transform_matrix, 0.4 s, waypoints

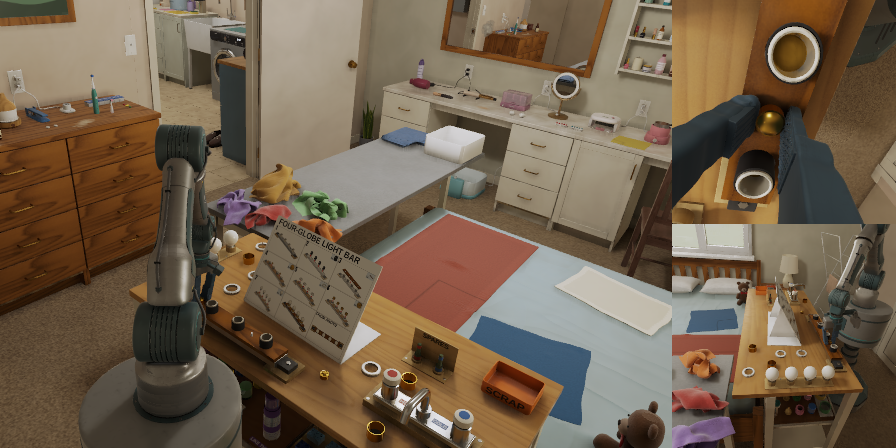R 355 330 859, -10 0 -100, -100 0 10, 24. Base. Camera -488 -788 1863, 72 52 -46, 62 -78 7
matrix: 0.003 -0.995 -0.100 0.355 -1.000 -0.003 -0.001 0.330 0.001 0.100 -0.995 0.859; gripper: 0.024
base: 0.000 0.000 0.000

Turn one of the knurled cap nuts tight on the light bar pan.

matrix: -0.710 -0.701 -0.069 0.359 -0.704 0.706 0.072 0.339 -0.002 0.100 -0.995 0.859; gripper: 0.015
